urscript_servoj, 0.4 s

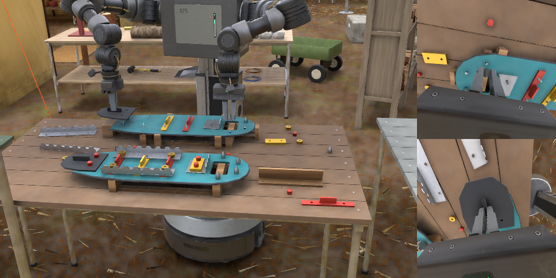R joints 108 26 -125 107 -60 8 -115, 510 -219 116, 0 0 -100, -98 -21 0, 5. L joints 104 35 -116 114 -69 3 -4, 477 251 114, 0 0 -100, 15 -99 0, 15. Torso joints 730. Base. Camera 1978 755 734, -85 -33 -41, -35 94 -3
servoj([1.8919, 0.4574, -2.1731, 1.8647, -1.0558, 0.1468, -1.9994]) # right
rq_move(243) # right
servoj([1.8179, 0.6110, -2.0303, 1.9944, -1.1976, 0.0571, -0.0737]) # left
rq_move(221) # left
set_torso([0.730])
set_base([0.000, 0.000, 0.0000])

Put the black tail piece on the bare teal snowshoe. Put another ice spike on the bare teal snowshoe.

servoj([1.8826, 0.4565, -2.1755, 1.8646, -1.0515, 0.1377, -1.9975]) # right
rq_move(255) # right
servoj([1.8061, 0.6108, -2.0334, 1.9920, -1.1923, 0.0454, -0.0762]) # left
rq_move(255) # left
